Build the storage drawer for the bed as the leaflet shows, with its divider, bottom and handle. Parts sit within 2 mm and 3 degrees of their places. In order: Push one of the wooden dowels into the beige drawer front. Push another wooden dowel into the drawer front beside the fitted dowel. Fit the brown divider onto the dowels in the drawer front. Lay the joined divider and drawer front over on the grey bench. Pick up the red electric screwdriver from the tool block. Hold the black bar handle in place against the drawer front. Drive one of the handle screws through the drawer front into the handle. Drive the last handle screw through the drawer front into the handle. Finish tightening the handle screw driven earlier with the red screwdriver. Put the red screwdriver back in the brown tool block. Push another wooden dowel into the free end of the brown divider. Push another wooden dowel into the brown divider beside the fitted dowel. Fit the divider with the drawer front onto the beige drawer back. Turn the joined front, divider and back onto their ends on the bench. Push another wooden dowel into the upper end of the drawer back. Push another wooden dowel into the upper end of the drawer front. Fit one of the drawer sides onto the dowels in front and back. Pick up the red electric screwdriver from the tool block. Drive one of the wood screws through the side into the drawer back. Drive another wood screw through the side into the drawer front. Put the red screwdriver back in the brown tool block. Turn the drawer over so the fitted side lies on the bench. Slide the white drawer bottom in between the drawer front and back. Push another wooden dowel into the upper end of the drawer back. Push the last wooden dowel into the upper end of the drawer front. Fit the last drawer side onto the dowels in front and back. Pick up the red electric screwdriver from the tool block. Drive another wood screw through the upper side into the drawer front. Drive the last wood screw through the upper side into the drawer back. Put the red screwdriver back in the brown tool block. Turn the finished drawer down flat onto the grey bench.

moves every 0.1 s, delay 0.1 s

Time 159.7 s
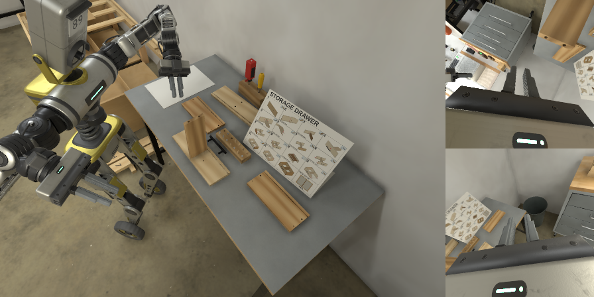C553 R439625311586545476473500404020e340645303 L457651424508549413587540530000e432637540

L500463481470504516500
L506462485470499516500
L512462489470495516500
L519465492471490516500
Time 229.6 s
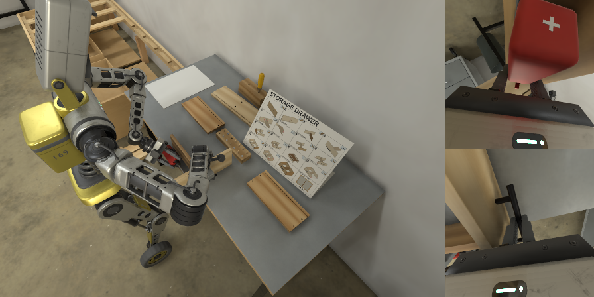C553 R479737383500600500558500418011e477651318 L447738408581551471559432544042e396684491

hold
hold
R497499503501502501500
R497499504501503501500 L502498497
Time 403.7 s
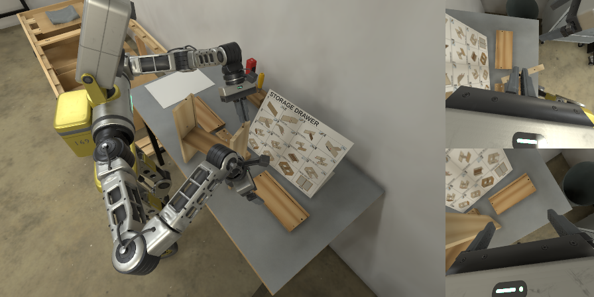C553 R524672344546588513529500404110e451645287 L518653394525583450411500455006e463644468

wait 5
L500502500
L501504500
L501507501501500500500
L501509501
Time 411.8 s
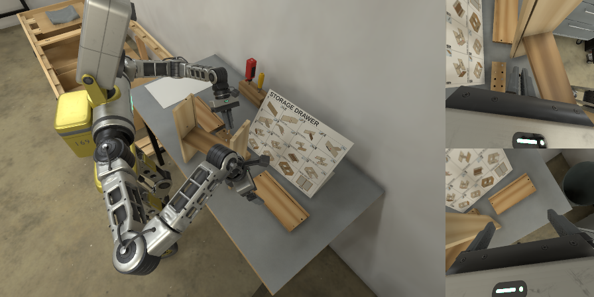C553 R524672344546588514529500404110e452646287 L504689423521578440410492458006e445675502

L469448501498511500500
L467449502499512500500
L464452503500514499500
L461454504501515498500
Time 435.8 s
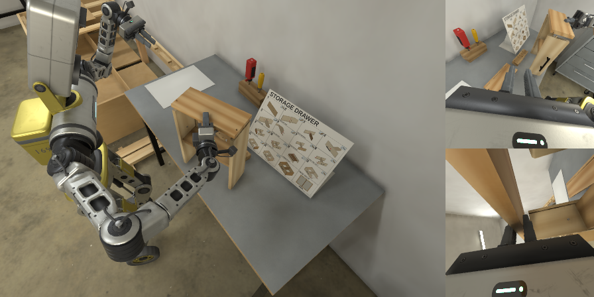C553 R484656404494500600499600500015e444639294 L423647502577546456451500413020e348686516

R499505500
R500505500
R500505500
R500504500
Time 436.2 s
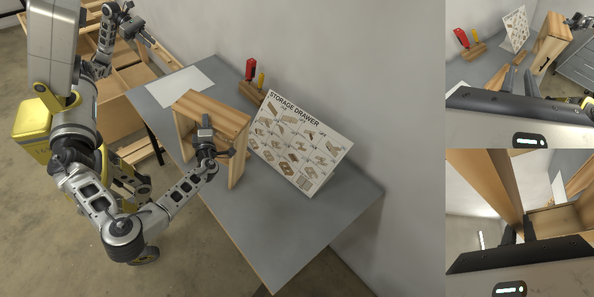C553 R484657404494500600500600500015e444640294 L423647502577546456451500413020e348685516

hold
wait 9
R500502501
R500501501498500501520
hold
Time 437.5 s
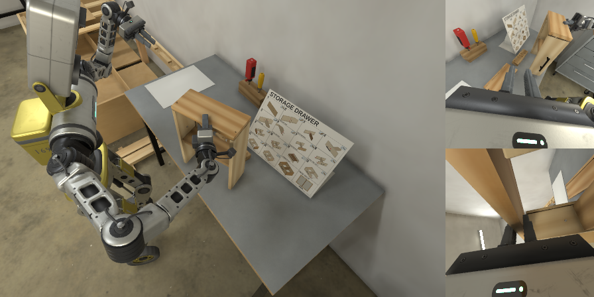C553 R484658404494499600500600501015e444641294 L423647502577546456451500413020e348686516

hold
hold
R501500498
R501500494
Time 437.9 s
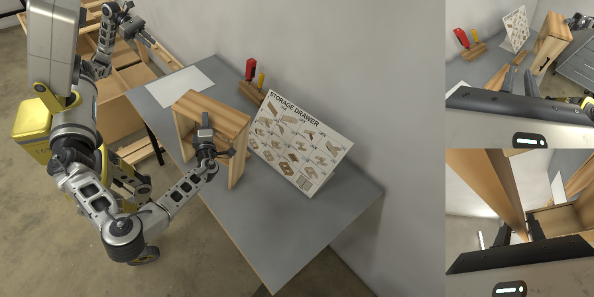C553 R484658404494501600500600499035e444640294 L423647502577546456451500413020e348685516

R501500487
R501500477
R500499469500499498500
R495498470497496493500
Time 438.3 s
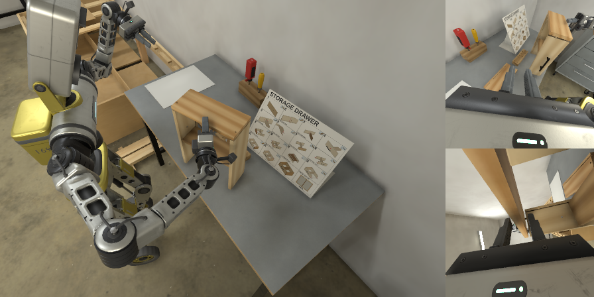C553 R484658395494501600501600499035e439641289 L423647502577546456451500413020e348685516

R489498477493492488465
R486496487490488482500
R486496494487486477500
R488496499484485474500e505479508
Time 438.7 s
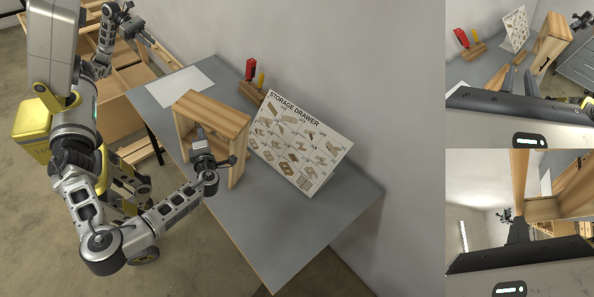C553 R479656388481518596527596488000e436638288 L423647502577546456451500413020e348686516

R493495500483485474500e507474512
R499495502482485475500
R505495502480486475500
R513494504479488476500
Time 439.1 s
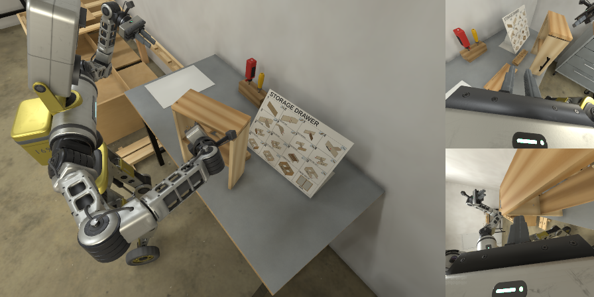C553 R478654389474551582564573474000e440626294 L423647502577546456451500413020e348686516

R521493506478490477500
R530493508476492477500
R539492510475494478500
R548491512475497480500
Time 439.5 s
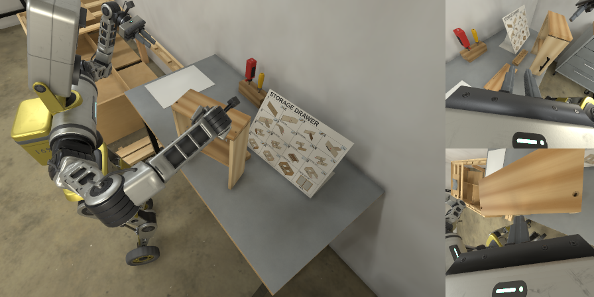C553 R488652391486579559585541466000e444615305 L423647502577546456451500413020e348686516

R554491514476499483500
R554493514479501486500
R549497512483503489500
R535505509489503493500
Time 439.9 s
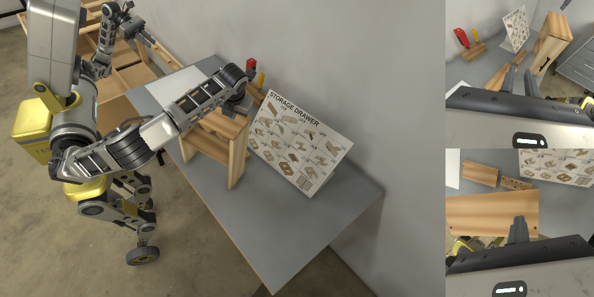C553 R512648397507596527591505458000e452606338 L423647502577546456451500413020e348686516

R520514505495502497500
R510519501498501499500
R504519500
R500517501
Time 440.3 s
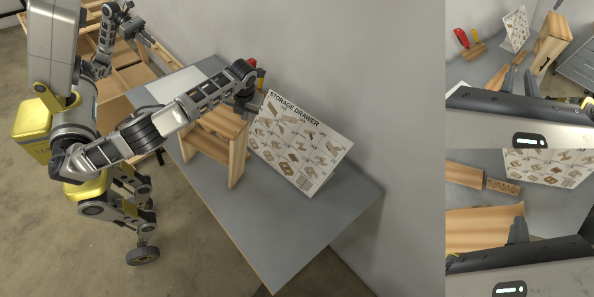C553 R518654399510597522590500457000e455609344 L423647502577546456451500413020e348686516

R500514500
R500514500
R500518500
R499518500
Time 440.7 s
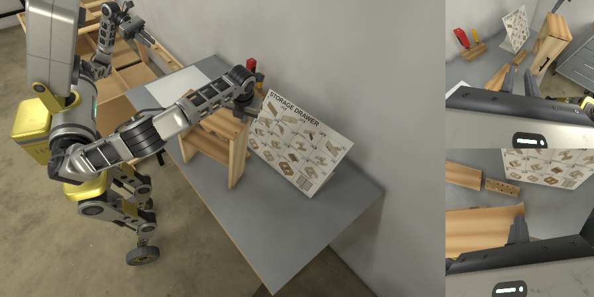C553 R518657399512597523590499456000e455609342 L423647502577546456451500413020e348686516

R499519500
R499519500499500502500
hold
hold
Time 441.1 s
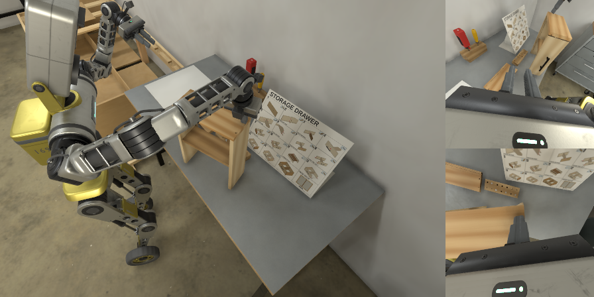C553 R518657399513596523590498456000e455609341 L422647502577546456451500413020e348686516

R499514500
R499508500
R497497501498498502500
R493486504497496501500
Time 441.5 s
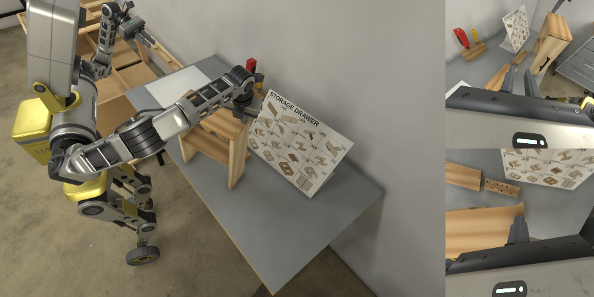C553 R518656399511597522590499457000e455609342 L423647502577546456451500413020e348686516

R482479511495491499500e491485510
R470482518492484497500e487480510
R460490524488478496500
R454495527486474496500
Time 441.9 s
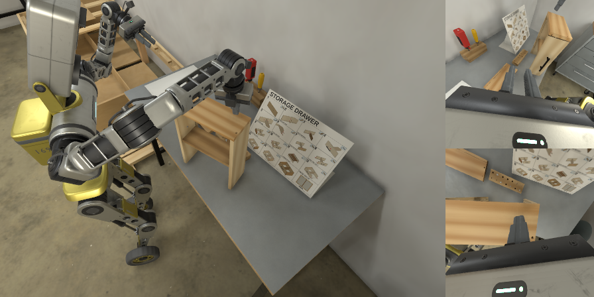C553 R506650406512599513597492478000e450602347 L423647502577546456451500413020e348685516

R450496530485472497500
R449496530484471499500
R449497530484472500500
R451497529485473501500
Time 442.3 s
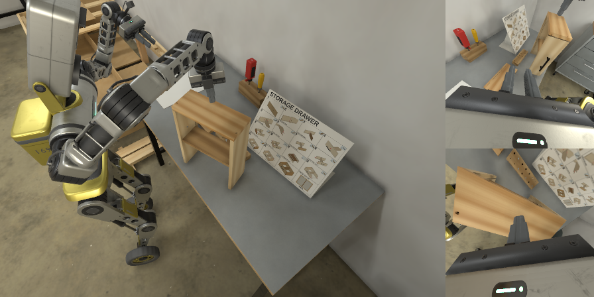C553 R485648418513599495597488522000e444596358 L423647502577546456451500413020e348685516

R454498527486474502500
R459502524487477503500
R472510517491484503500
R484516510495491502500
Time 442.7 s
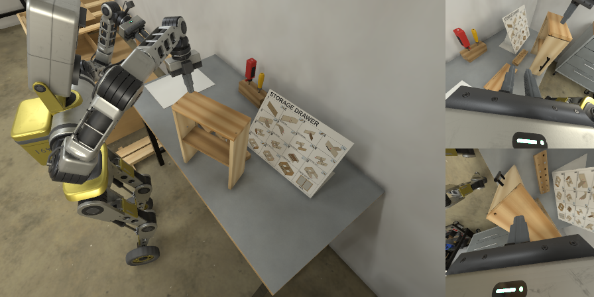C553 R468649428514597481585498553000e439595370 L423647502577546456451500413020e348685516

R494518503
R498518501
R500516500500500500500
R501513500
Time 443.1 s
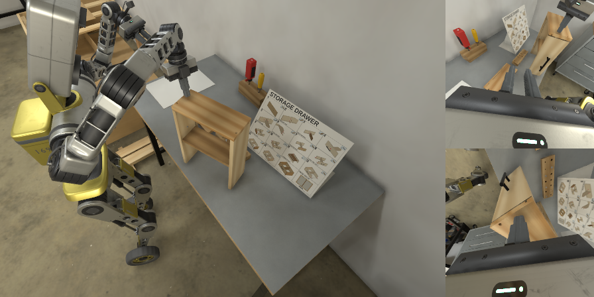C553 R466656429514597480583500556000e440597371 L423647502577546456451500413020e348685516

R501513500
R501516500
R502517499
R502519499
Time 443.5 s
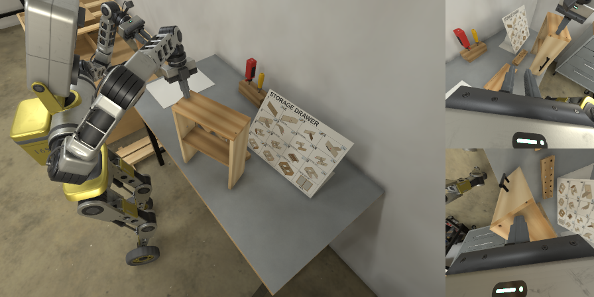C553 R466657429515597481583498556000e440597371 L422647502577546456451500413020e348686516

hold
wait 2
R502514499
R502508499
R502497497499500502500
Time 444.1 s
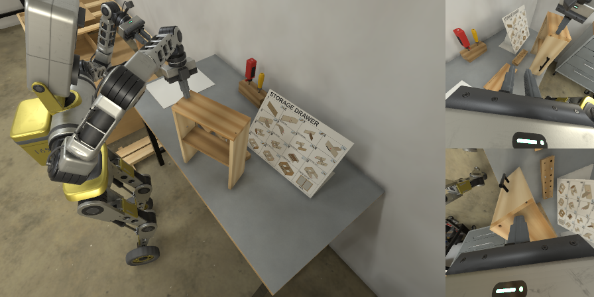C553 R466657429515597481583499556000e440597370 L423647502577546456451500413020e348686516

R503486493502501503500
R505480481507503507500
R506483468512504511500
R509492456516506514500e515500434
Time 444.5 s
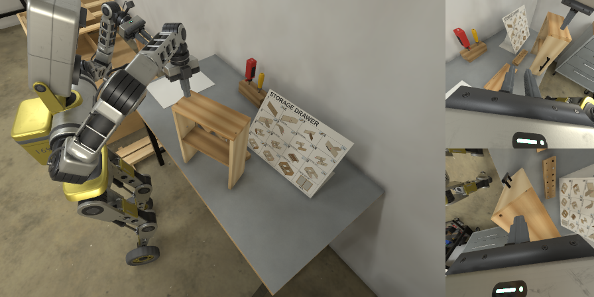C553 R467651422504599489584502554000e443596359 L423647502577546456451500413020e348685516

R511499450519509515500
R511504448520512514500
R512506447519514513500
R513507447518516511500
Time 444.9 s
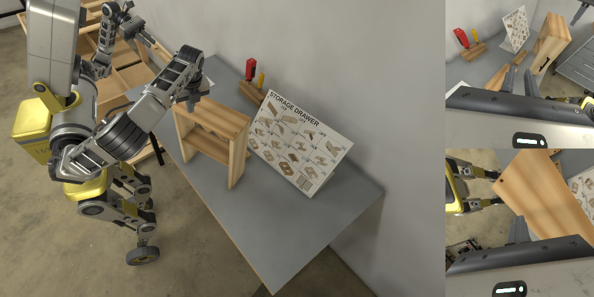C553 R472651400485597518591507540000e447602326 L423647502577546456451500413020e348685516

R514509447516518508500
R515511447514520506500
R516513447512522504500
R517516447509524502500
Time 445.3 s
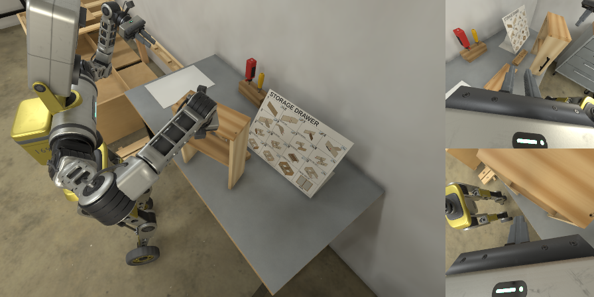C553 R479656377485589544599509514000e440616299 L423647502577546456451500413020e348685516

R518518447506524500500
R518520446503525498500
R518522446500525497500e473539470
R518523448497524496500e476538477
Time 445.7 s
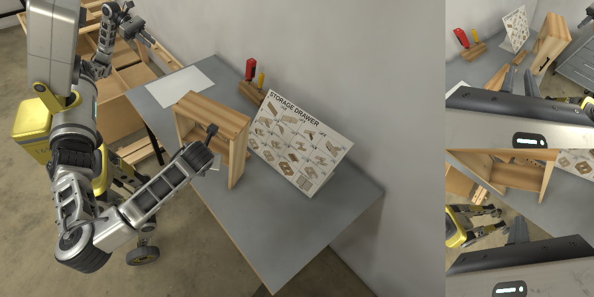C553 R486664354505586551597507478000e428632283 L423647502577546456451500413020e348686516

R517523451496522496500e478531483
R512518463496516496500
R507512476496510497500
R504506489497505499500
